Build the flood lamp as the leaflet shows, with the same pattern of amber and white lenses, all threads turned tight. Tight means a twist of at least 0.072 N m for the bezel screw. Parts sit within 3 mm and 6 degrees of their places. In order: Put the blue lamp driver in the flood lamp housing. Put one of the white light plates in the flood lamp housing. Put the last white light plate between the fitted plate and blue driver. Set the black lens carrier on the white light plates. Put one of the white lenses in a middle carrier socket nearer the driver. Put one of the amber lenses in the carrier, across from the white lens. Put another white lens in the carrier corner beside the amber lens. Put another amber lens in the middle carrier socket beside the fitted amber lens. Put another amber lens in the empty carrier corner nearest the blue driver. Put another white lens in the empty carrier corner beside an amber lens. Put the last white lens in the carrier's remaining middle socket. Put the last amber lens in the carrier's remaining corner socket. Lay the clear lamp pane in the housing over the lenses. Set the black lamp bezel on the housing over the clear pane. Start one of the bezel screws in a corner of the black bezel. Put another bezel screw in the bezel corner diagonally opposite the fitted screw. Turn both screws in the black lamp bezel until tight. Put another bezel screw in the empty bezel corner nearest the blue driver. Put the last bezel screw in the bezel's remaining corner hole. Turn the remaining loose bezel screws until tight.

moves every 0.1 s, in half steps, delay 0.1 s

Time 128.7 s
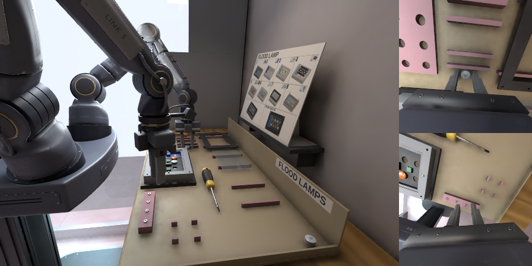C517 R474565361500600501555500417025e433447330 L486587469500600500599500516032e443468492

L498500501500500500486
hold
hold
hold
hold
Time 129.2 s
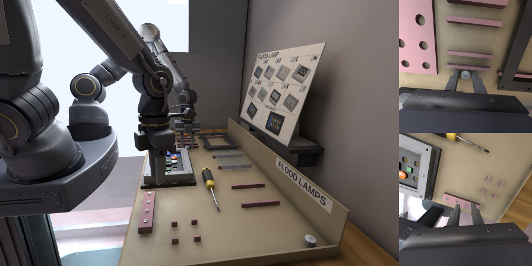C517 R474565361500600501555500417025e433447330 L486588469500600500599500516021e443468492

hold
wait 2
L499482498
L498464496
L495444487
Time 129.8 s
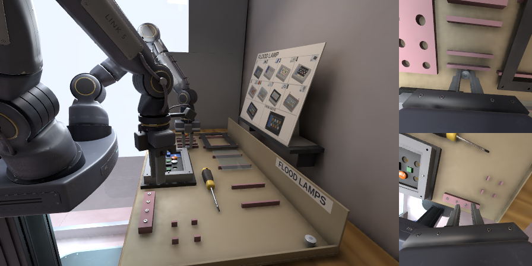C517 R474565361500600501555500417025e433447330 L486584469500600500599500516021e441466492

L491434473
L485444441
L477464412
L471484393
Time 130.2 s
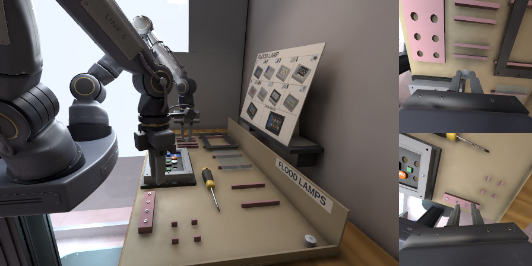C517 R474565361500600501555500417025e433447330 L484574461500600500599500516021e437459487

L470494389
L469498387e526500448
L470500389e527502446
L472498388
